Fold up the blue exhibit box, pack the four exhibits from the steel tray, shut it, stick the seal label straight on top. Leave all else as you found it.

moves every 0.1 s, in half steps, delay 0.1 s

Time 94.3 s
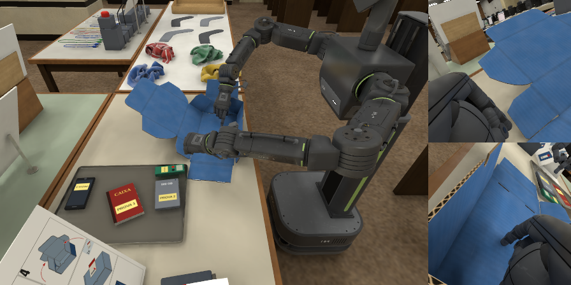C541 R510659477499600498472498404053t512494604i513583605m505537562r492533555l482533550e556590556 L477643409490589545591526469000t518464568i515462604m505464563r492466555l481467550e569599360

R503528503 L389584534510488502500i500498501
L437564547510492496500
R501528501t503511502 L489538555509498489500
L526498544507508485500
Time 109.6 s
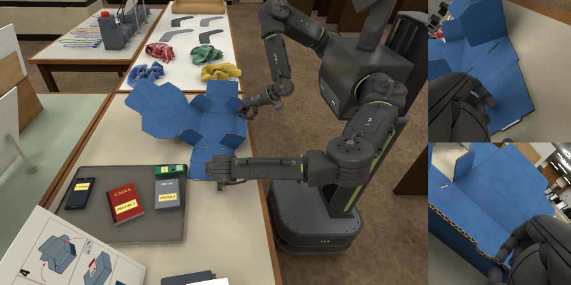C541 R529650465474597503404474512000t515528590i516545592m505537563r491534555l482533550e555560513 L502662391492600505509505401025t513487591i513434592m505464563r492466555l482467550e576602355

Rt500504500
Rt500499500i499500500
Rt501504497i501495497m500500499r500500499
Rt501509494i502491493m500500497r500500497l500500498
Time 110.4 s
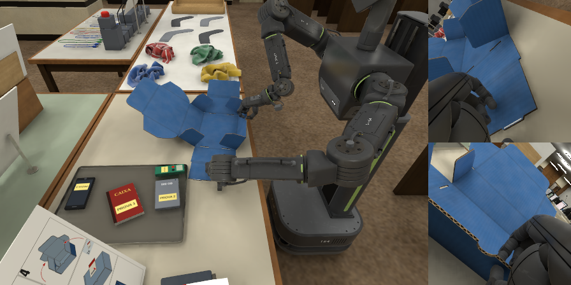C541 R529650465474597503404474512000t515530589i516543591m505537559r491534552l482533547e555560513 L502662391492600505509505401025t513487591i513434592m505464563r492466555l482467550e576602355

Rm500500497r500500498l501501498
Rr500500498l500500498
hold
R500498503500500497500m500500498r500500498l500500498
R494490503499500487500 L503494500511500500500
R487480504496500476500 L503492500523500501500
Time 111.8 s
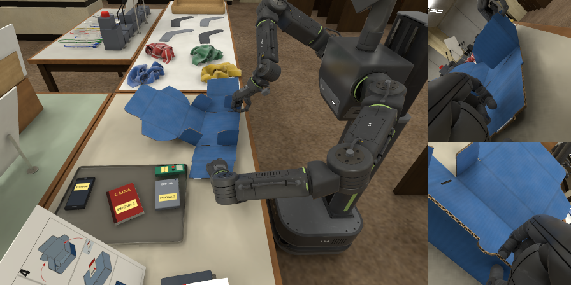C541 R524642466507600499401508512000t515531590i516542592m505538553r492535547l482535543e556560530 L503659394490593535508535407025t513487591i513434592m505464563r492466555l482467550e578608354

R489484503496500482500 L506498538
L508498531
L505500520
hold
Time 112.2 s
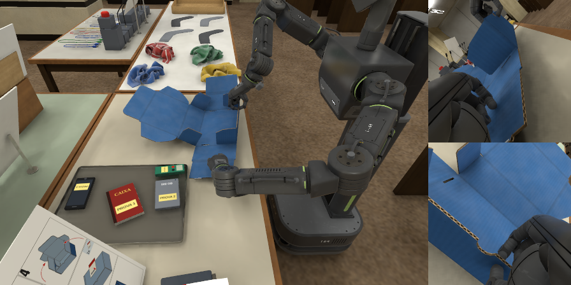C541 R523640466516599497402516512000t515531590i516542592m505538552r492535547l482535543e556560531 L503659399490593535508536407025t513487591i513435591m505464563r492466555l482467550e578609354

L503500506
Li500499500
hold
hold
R510514502503500511500 L501496504497500500500
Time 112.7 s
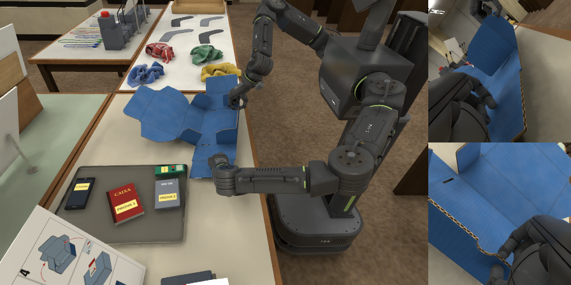C541 R523640466515599497402516512000t515531590i516542592m505538552r492535547l482535543e556560531 L503659400490593535508536407026t513487591i513434591m505464563r492466555l482467550e578609354

R520530500504500521500 L503494506494500500500t500500499
R526542498505500531500 L503492506492500500500
R526544498505500531500 L501488507490500498500
R520540498502500526500 L491476508487500498500t501499500
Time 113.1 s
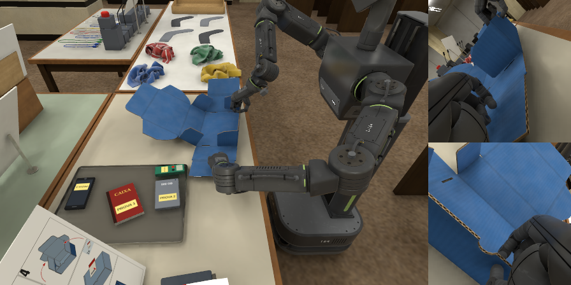C541 R525645466502600500401502512000t515531590i516542592m505538552r492535547l482535543e555560527 L504659400490594532508532406026t513487590i513434591m505464563r492466555l482467550e578608354

R514532497501500518500 L484460512486500500500
R510522499500500511500i503488490r500501499 L487438518489500500500t501499500
R506514500 L495424527
R504512502 L503416535t501499500
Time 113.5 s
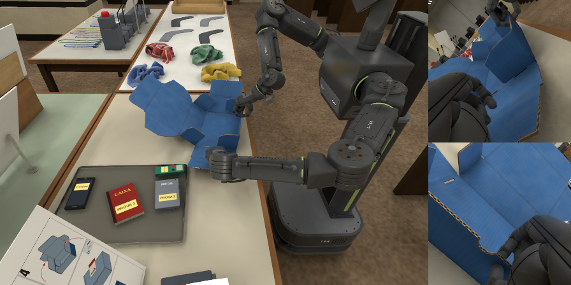C541 R527649465493600500401493512000t515530589i516542591m505538552r492536547l482535543e554562524 L502651402491596526508526404026t514487590i513434591m505464563r492466555l482467550e576604355

L505416543e494462500
Re500502492 L506420552t500499500
Rt501512495i502489493 L508424561
L510432571500500500500t499499499
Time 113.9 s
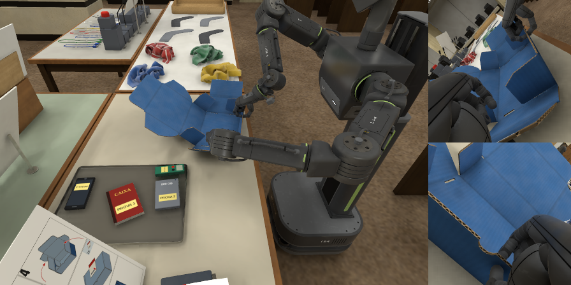C541 R527649465493600500401493512000t515530589i516542590m505538552r492536547l482535543e554562523 L502638410491596525508526404026t515487591i513434591m505464563r492466555l482467550e576598355

L512440577
L514450584
L514458587t499500500
L513468589500500500500t499500500e475476523
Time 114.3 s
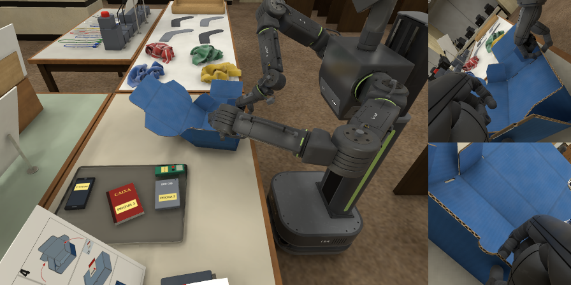C541 R527649465493600500401493512000t515530589i517542590m505538552r492536547l482535543e554562523 L504628424491596525508526404025t514487590i513434591m505464563r492466555l482467550e574594356

L513480589
L512492591
L513506589
L512518582t501500500
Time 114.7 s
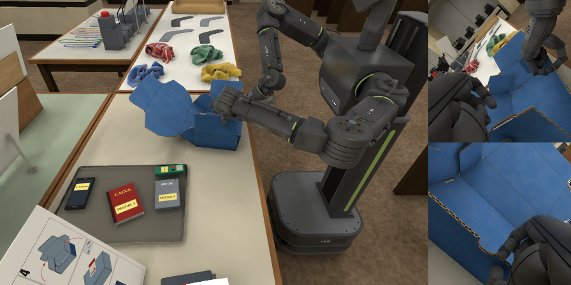C541 R527649465493600500401493512000t515530589i517542590m505538552r492536547l482535543e554562523 L506627436491596525508525404025t513487590i513434591m505464563r492466555l482467550e569592361

L511524564
L504506516t502500500
L495486463
L490480426t503500500e525498474
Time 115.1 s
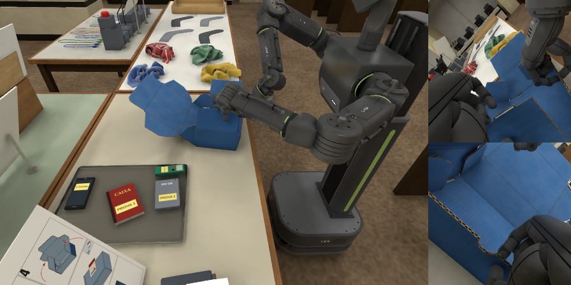C541 R527649465493600500401493512000t515530589i517542590m505538552r492536547l482535543e554562523 L507628442491596525508525404026t514487590i513434591m505464562r492466555l482467550e568592362

L489484413e526498472
L488490415t502500500
L488494418
L489502419
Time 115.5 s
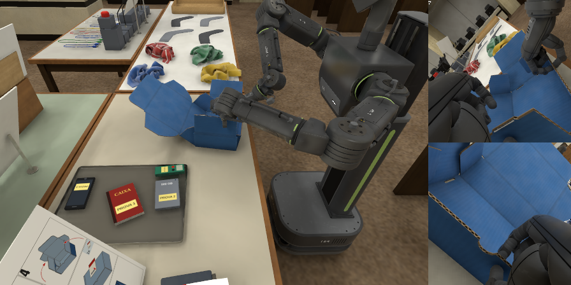C541 R527649465493600500401493512000t515530589i517542590m505538552r492536547l482535543e554562523 L505626428491596525508526404026t517487590i513434591m505464563r492466555l482467550e572592358

L491512421
L490516423t499500500
L490518423t497500500
Rt501513494i502490494 L489510419e512502492
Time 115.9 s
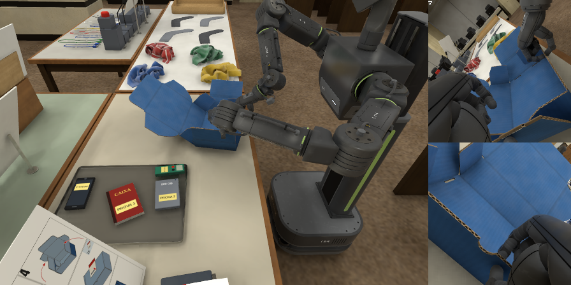C541 R527649465493600500401493512000t515530589i517542590m505538552r492536547l482535543e554562523 L503628415491596525508526404026t516487590i513434591m505464563r492466555l482467550e575595355

L489500419
L492496439
Lt499500500
hold
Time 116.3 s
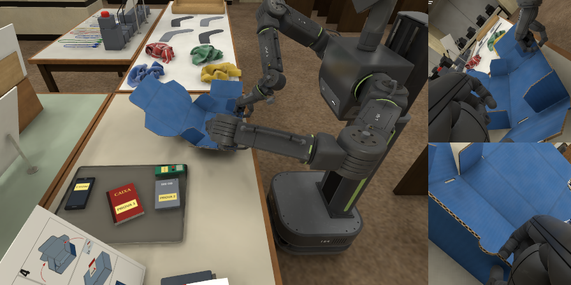C541 R527649465493600500401493512000t515530589i516542590m505538552r492536547l482535543e554562523 L502629404491596525508526404026t514487590i513434591m505464563r492466555l482467550e577595354

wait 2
L501498501
hold
R503504500500500503500 L504482510497498500500t499505502i499494503
R506500500500500508500 L509452524494492497500t499511509i499488510
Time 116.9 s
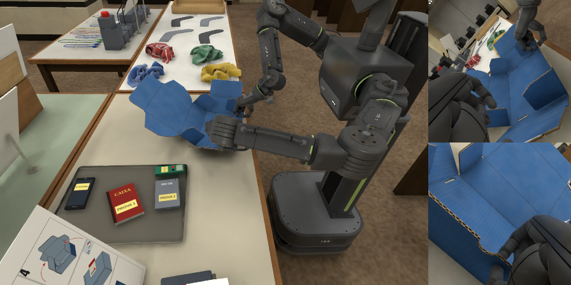C541 R527649465493600500401493512000t515530589i516542590m505538552r492536547l482535543e554562523 L502629404491596525508526404026t513487590i513434591m505464563r492466555l482467550e577594354

R508498503501496513500 L519440554487482493500t500514513i500484513
R511498512501492513500 L532456591479472487500t499512512e501450504
R511500520501486513500 L537484623473466484500t503508506
R509502527501484513500 L535506638473466487500t500502501i500500501
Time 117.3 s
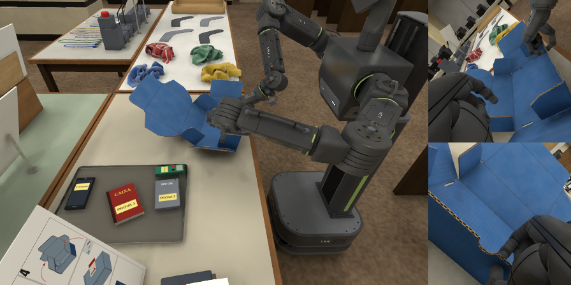C541 R528649466487599500401487509000t515530590i516542591m505538552r492536547l482535543e555561523 L505622412493598516520517403050t512503604i513416605m505464563r492466555l482467550e577588354

R505502528501482510500 L524518641479474490500t500501500
R502502528501482507500 L511526639487484493500
R501502527501482504500 L501532634493492496500e436482572
R499502525500484503500 L495536634e434486582
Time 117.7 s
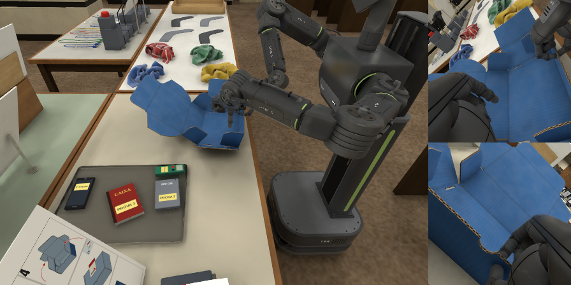C541 R528649470481598499402481500000t515531590i516542591m505538552r492536547l482535543e555561528 L508624434498600504534504406052t513505605i513417605m505464563r492466555l482467550e569583363

R500500520500488500500 L496530612497500500500
R500500511500492500500 L498520574
hold
hold
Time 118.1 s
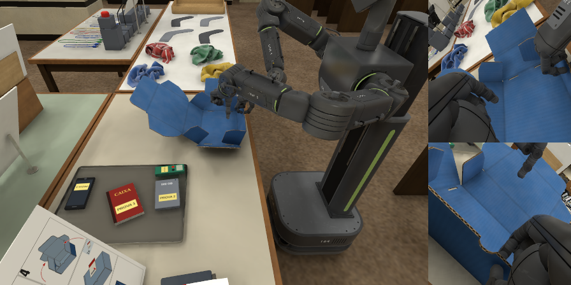C541 R528649473481598498402480493000t515531590i516542591m505538552r492536547l482535543e556560532 L507629451499600502534502406052t512505605i513417605m505464563r492466555l482467550e562581372

R503500500
hold
L501504501
R501500504 L500536506
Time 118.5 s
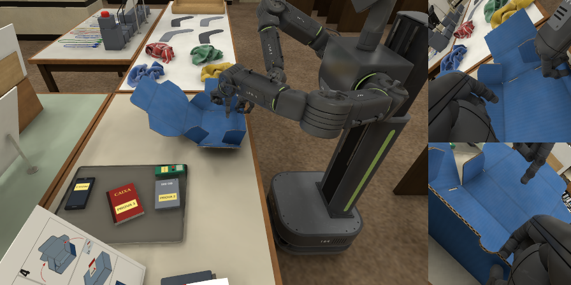C541 R528649473480598498402480493000t515531590i516542591m505538552r492536547l482535543e556560532 L507629451499600502534503406052t512505605i513417605m505464563r492466555l482467550e562581372

R501500510 L498572510
R501500513 L498600513
R501500516e503496509 L498610516500502500500e483550519
R503500514 L500608514e483548519
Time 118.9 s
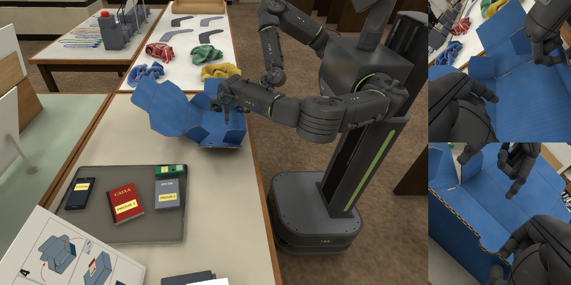C541 R528649474481598498402480493000t515531590i516542591m505538552r492536547l482535543e556560533 L506643453499600502534502406052t512505605i513417605m505464563r492466555l482467550e560588374

R503500514 L501600513e484544521
L503582509
L503562506
L501538501
